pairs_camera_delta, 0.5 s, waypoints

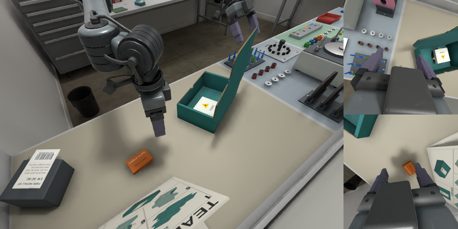R -44 17 458, 6 66 75, 28 71 -65, 76. L 302 -313 639, 43 87 22, -79 48 -37, 94. Camera 496, -5 -66 -75

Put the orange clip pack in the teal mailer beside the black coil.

R: position x=-62 y=+70 z=-3 rotation rx=-1.3 ry=-13.6 rz=-15.1 grip=-7 | L: position x=+0 y=+0 z=+0
